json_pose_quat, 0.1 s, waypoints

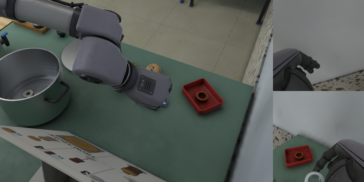R 385 -402 143, -1 45 -90, 99 -10 -6, 21, tips 14 19 124, 22 66 125, 5 45 63, -12 42 56, -28 39 51. L 637 -18 204, 0 0 -100, -100 0 0, 96, tips 15 12 123, 26 -105 124, 5 -106 125, -16 -106 122, -40 -102 103. Base. Camera 411 -810 644, -11 62 -78, 99 15 -2
{"right": {"position": [0.385, -0.402, 0.143], "rotation": [0.176, -0.727, -0.648, -0.147], "gripper": 0.021, "thumb": [0.014, 0.019, 0.124], "index": [0.022, 0.066, 0.125], "middle": [0.005, 0.045, 0.063], "ring": [-0.012, 0.042, 0.056], "little": [-0.028, 0.039, 0.051]}, "left": {"position": [0.637, -0.018, 0.204], "rotation": [0.001, 0.707, -0.707, 0.000], "gripper": 0.096, "thumb": [0.015, 0.012, 0.123], "index": [0.026, -0.105, 0.124], "middle": [0.005, -0.106, 0.125], "ring": [-0.016, -0.106, 0.122], "little": [-0.040, -0.102, 0.103]}, "base": [0.000, 0.000, 0.000]}

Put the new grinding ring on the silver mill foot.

{"right": {"position": [0.380, -0.365, 0.171], "rotation": [0.186, -0.700, -0.675, -0.141], "gripper": 0.006, "thumb": [0.017, 0.036, 0.121], "index": [0.021, 0.050, 0.121], "middle": [0.005, 0.044, 0.064], "little": [-0.027, 0.039, 0.051]}, "left": {"rotation": [0.000, 0.707, -0.707, 0.000]}}
